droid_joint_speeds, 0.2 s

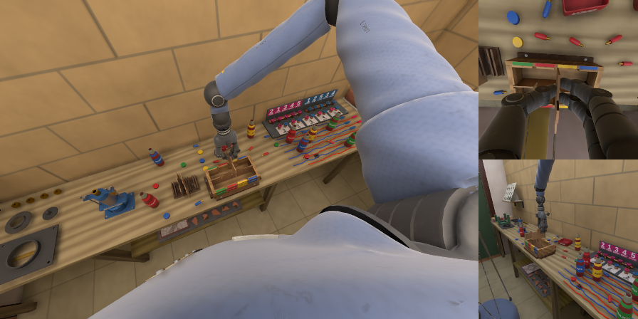R joints 100 22 -128 113 -58 0 -102, 617 -95 994, -8 -5 -100, 14 -99 4, 0, tips 0 -12 176, 15 9 178, -15 9 178. Torso joints 925. Base. Head -15 57. Camera 126 -22 1727, 52 -14 -84, -26 -97 0

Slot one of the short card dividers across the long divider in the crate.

[-0.26, 0.40, 0.22, 0.01, -0.28, -0.20, -0.32, 1.00, 0.000, 0.000, 0.000, 0.000, 0.000, 0.000, 0.000, 0.000, 0.000, 0.019, 0.000, 0.000, 0.00, 0.00, 0.00]
